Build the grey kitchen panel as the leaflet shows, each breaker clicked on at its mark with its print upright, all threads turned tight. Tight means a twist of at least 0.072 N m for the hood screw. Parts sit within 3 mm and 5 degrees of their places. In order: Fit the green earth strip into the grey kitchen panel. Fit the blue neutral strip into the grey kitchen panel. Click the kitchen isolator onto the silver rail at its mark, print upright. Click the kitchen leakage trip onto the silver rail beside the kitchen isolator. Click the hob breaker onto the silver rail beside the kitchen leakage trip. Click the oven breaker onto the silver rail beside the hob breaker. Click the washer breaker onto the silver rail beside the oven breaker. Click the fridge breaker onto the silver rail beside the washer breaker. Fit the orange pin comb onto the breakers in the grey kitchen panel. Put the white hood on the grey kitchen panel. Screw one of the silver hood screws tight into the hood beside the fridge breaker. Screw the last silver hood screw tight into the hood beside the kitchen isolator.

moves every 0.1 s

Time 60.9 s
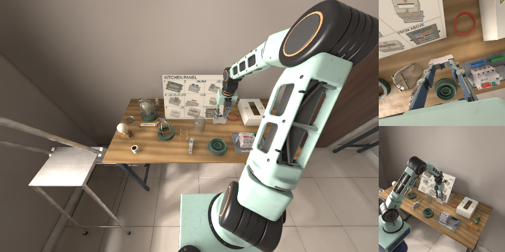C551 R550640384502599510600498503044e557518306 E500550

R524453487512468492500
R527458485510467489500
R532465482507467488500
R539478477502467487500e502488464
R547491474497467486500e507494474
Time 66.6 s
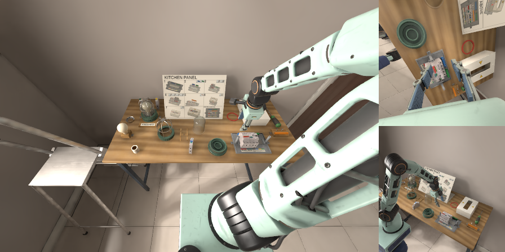C551 R570628359510596527503473596059e557504273 E500550

R443498513503502506504
R444500495501502506500
R446501479499502506504
R446503471497501508500
R447505471495501510500
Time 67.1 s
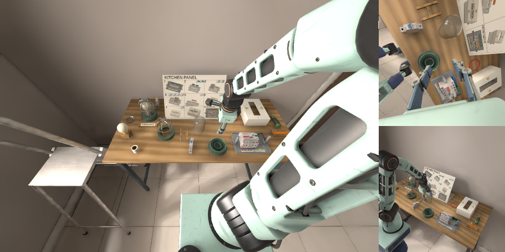C551 R537628353499596526511474596064e544502269 E500550

R446508476491501514500e508501503
R445511482488500518500
R451514489488499520500
R458517493489499518503
R473520497492500512500
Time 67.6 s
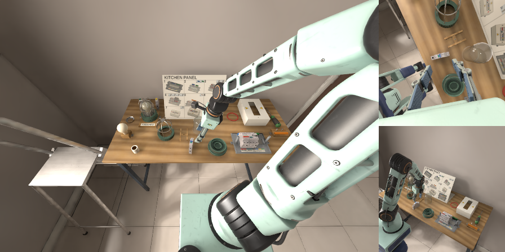C551 R511635345471595508516497599067e557506280 E500550

R488522500496500506500
R496514500499500503500
hold
hold
R500500500
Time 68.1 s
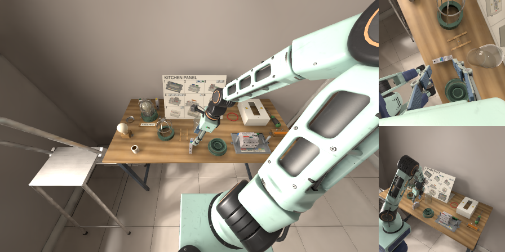C551 R510640344468594506516499599067e563510287 E500550

hold
hold
R493511502500500500497
R487521504500500500496
R485526505
R488524503
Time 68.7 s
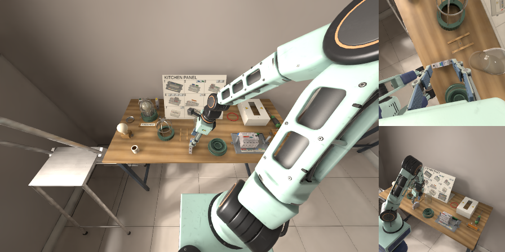C551 R505647346468595505516500599063e562514296 E500550

R491520501500500500500
R495514501
R498508501
hold
hold
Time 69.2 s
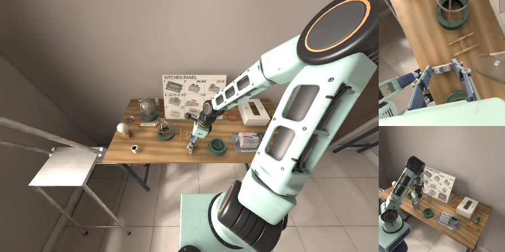C551 R503654346468595505516500599063e560517303 E500550

R500499500500500500472
hold
R500500500
hold
hold
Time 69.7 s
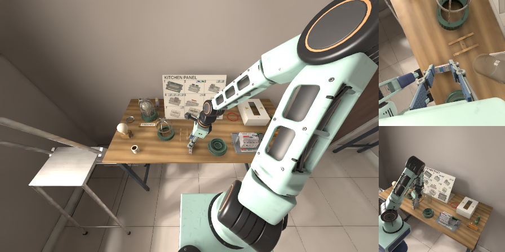C551 R503654346468595505516500599044e560517303 E500550

hold
hold
hold
hold
hold
R502488500499502499500
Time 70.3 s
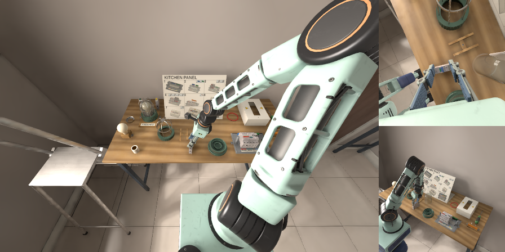C551 R503653346468595505516500599044e560517303 E500550

R506474500499506498500
R516465502498516495500
R526462502497526493500
R531461503497532492500
R534460504497535492500
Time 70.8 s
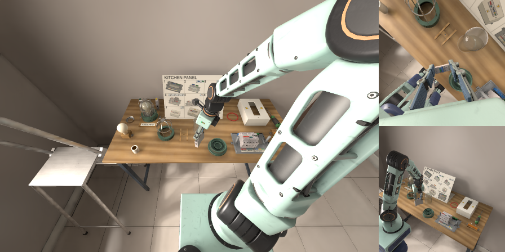C551 R515634347482598511555500583044e549505282 E500550

R535463507499535493500
R536467509501535494500
R538472513503536496500
R541478517504536498500
R543487521505535501500
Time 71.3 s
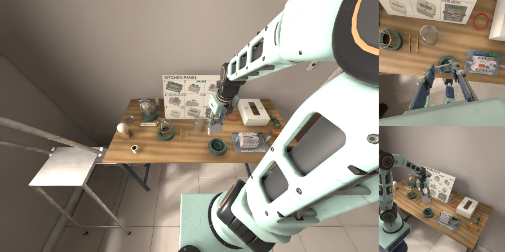C551 R536618355499598521595494531044e537501267 E500550

R545492525506536503500
R546497523506536504500
R547499517506535505500
R546500506506535505500
R547500495504536505500
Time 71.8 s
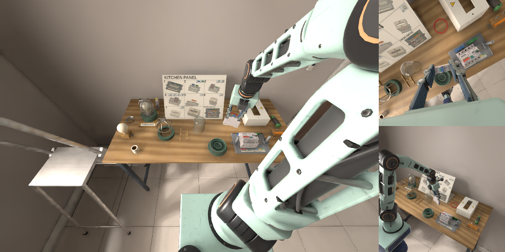C551 R561617363507596528593504464044e543502271 E500550

R547500485502536505500
R547501480501535504500
R548504482499535501500
R549506488496535498500
R547508497494533496500
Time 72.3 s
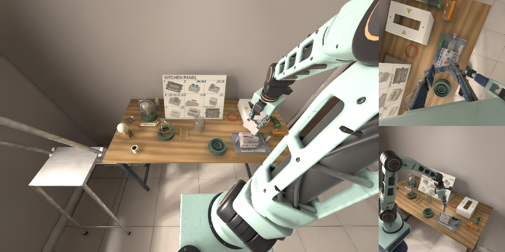C551 R587620355519597517551505414044e547503273 E500550

R546510502494532494500
R539512503496529492500
R529514503499525493500e515512527
R516517502501520495500e512510520
R507518501503514498500
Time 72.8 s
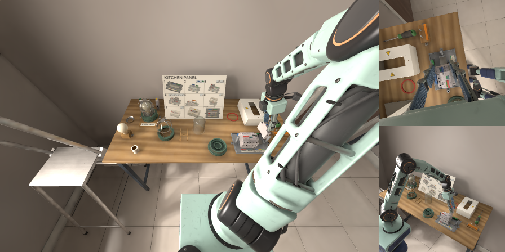C551 R603628356532595500505498400044e557509288 E500550

R501512501503508499500
hold
hold
hold
R501513500
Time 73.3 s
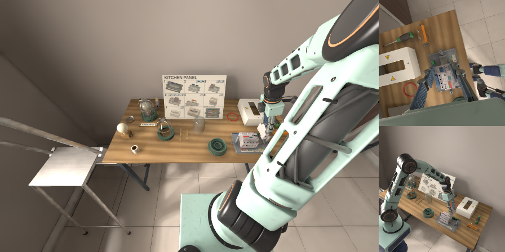C551 R603630356533594501501500400044e558510290 E500550

R501526499
R500530500500499500500
R499526500
R498522499
R498520500
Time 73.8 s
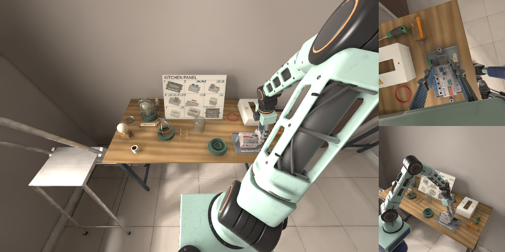C551 R603645356533594500501500400044e560514298 E500550

R499517500
R498515500
R498513500
R498512500
R498510500
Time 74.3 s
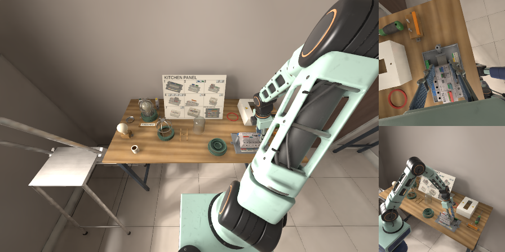C551 R603652356533594500501500400044e561518303 E500550

R498509501
R498511501
R498513501
R498514501
R498513501
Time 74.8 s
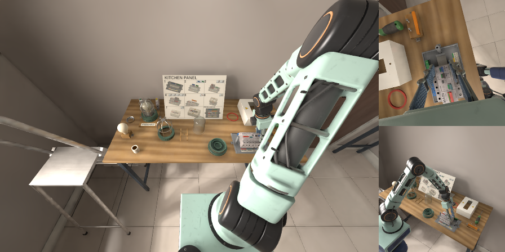C551 R604652357534594500501500400044e562518305 E500550

R498510501
R498506501
R498501501
R498498501
R498497501
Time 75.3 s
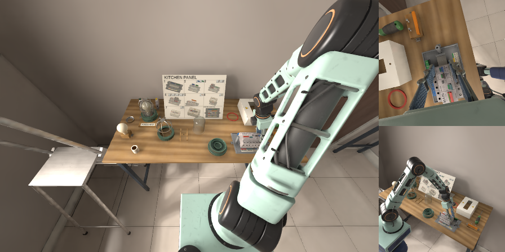C551 R603652356533594500501500400044e561518303 E500550

hold
hold
R498498501
R499500501500500501512
hold
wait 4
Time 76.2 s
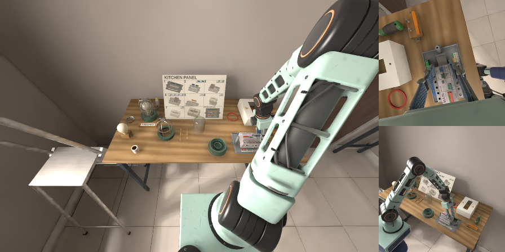C551 R603652356533594500501500400045e561518303 E500550

hold
hold
hold
hold
R500487499
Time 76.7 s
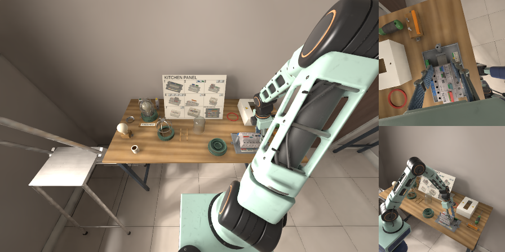C551 R603652356533595500501500400056e562518303 E500550

R499472500
R493459502501499501500e494483473
R487452506502499503503
R482448508503498504500
R477446510504498505500
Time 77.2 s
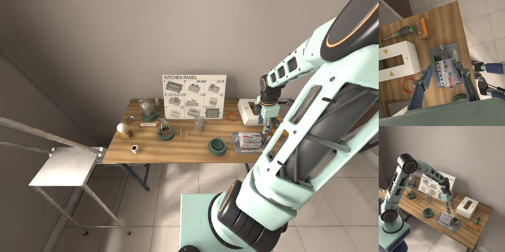C551 R598630358529596504503503400059e556509289 E500550

R475445511504498506500
R476445511503498506500
R475447512503498505500
R472449513504498505500
R466455515505498506503
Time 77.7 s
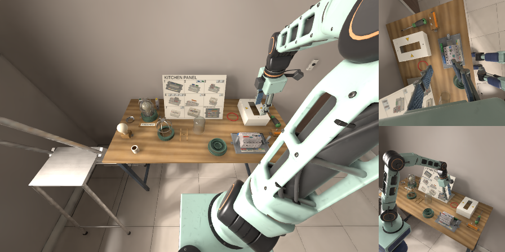C551 R584600364520597512507511401059e547503276 E500550

R458463519505498506500
R451476523504497506500
R447487525504497506500
R446494526505498505500
R444497525505498505500
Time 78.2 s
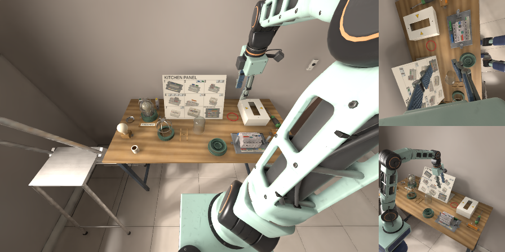C551 R557588376509597522509521403062e542502275 E500550

R444498525505498505500
R445499526505498505503
R445498526505497505500e502504516
R446498524505497505503
R452498522505498505500
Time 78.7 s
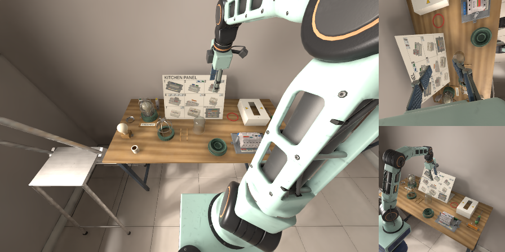C551 R527587389499596530511529405065e542504283 E500550

R457499519504498504500
R466499515503498503500
R475498512503499503500
R487499506
hold
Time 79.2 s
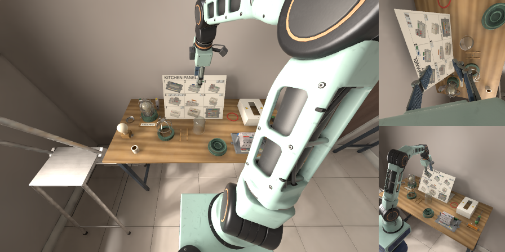C551 R510586396494594534512535407065e541506289 E500550

hold
R501500500
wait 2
B501501500
B503505500
B507510500
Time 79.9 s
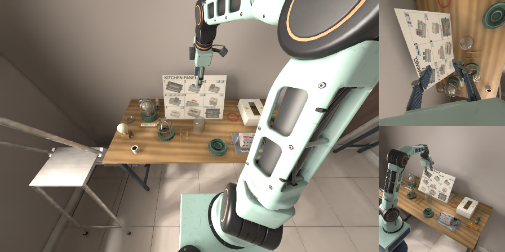C551 R510586396493594534512535407065e540506289 E500550

B511516500
B515521500
B518526500
B520529501
B522532501
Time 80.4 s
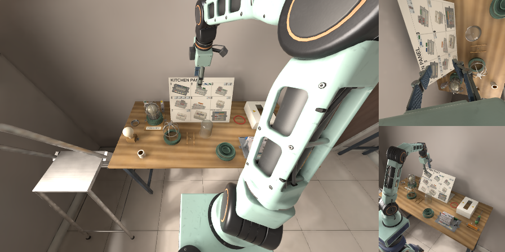C551 R511586396494594534512535407065e541506289 E500550

B524535500
B525536500
B525536501
B525536501
B524534500
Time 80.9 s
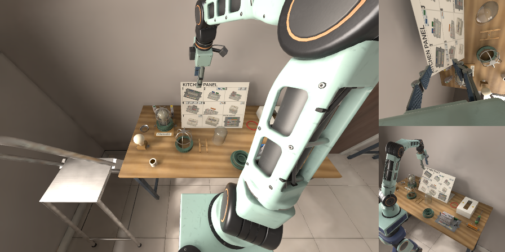C551 R511586396494594534512535407065e541506289 E500550

B522532500
B520529500
B518525501
B515521501
B511516500
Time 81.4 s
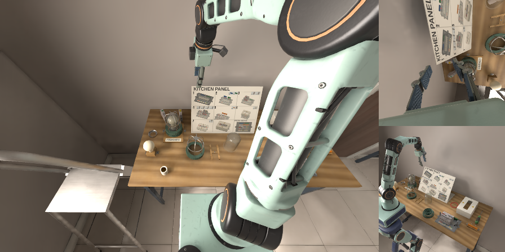C551 R511586396494594534512535407065e541506289 E500550

B507511500
B504505500
hold
hold
hold
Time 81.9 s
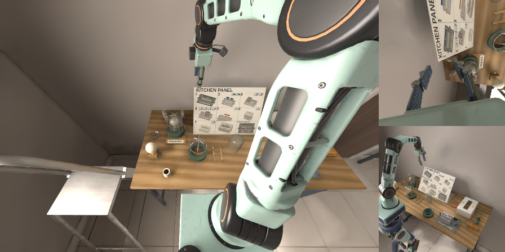C551 R511586396494594534512535407065e540506289 E500550

hold
hold
R498500501
R487502506498499499500
R474507512495499499500
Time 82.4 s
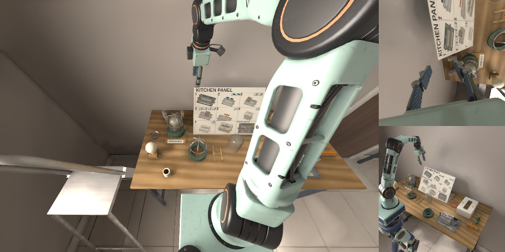C551 R507587398494594532513533406065e540507292 E500550

R463519518492498498500
R459531519490497497500
R466546515489497497500
R477557510489497498500
R486561506490497498500
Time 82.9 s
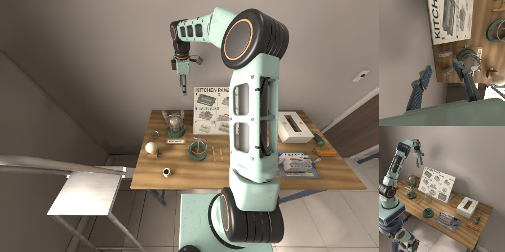C551 R490610405498599512519512403065e532524317 E500550

R491561504491497498500e492536534
R492557503492497499500
R495549503494498500500
R497539501497498500500
R498530500
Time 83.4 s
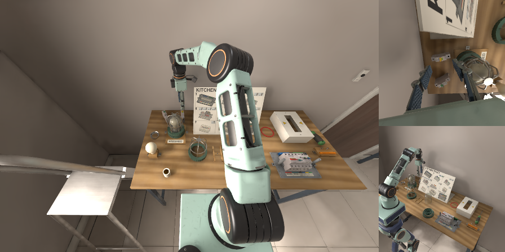C551 R487635406500600500523500403066e528541331 E500550

R500516500500499500500
hold
hold
hold
hold
R499512502500504500500
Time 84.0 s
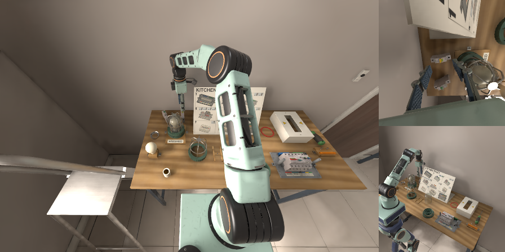C551 R487640406500600500523500403065e527542333 E500550

R497524503500508500497
R497529503500506500500
R498526502500503500500
R500521501
R500515500
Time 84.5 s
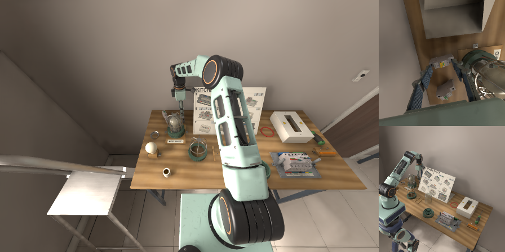C551 R486653407500600499515499401062e525549336 E500550

R500508500501500500500
hold
hold
hold
R500500500500500500473
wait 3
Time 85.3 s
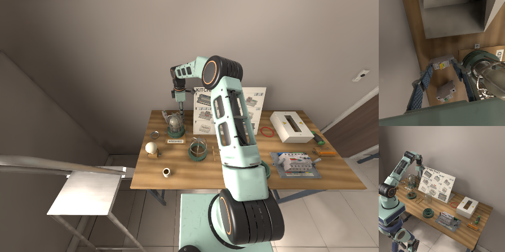C551 R486654407500600500515500401062e525549336 E500550

hold
hold
hold
hold
hold
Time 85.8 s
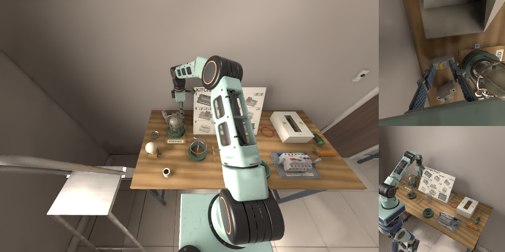C551 R486654407500600500515500401044e525549336 E500550

hold
hold
hold
R500486500500499500500e504495498
R500470500500497499500e505488494
R501453500501493499500
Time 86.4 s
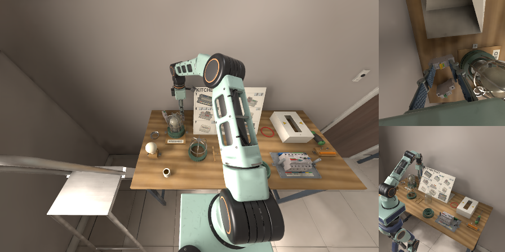C551 R486648407500600500517500402044e526547335 E500550

R500444500502487499500
R500437500502484499500
R500437499502484498500
R500437500502484498500
R499436500502483498500e499488490
